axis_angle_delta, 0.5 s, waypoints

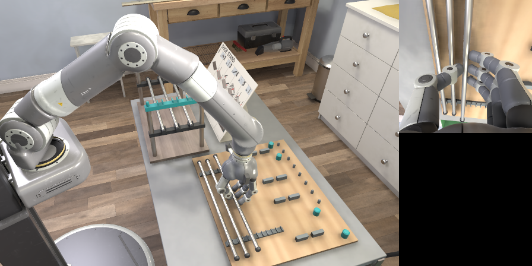R 537 -316 54, -7 3 -100, 93 -35 -7, 6, tips 0 -15 174, 30 14 177, 0 14 177, -30 14 177. Base. Camera 49 -799 900, 45 62 -64, 81 -59 -1

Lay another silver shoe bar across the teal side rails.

position: 8.6 9.2 14.8; rotation: -0.38 -0.92 -0.06 1.1; gripper: 0.0; thumb: 0.0 2.0 -1.0; index: 0.0 -1.2 -0.4; middle: 0.0 -1.1 -0.4; ring: 0.0 -1.1 -0.4
base: 0.0 0.0 0.0
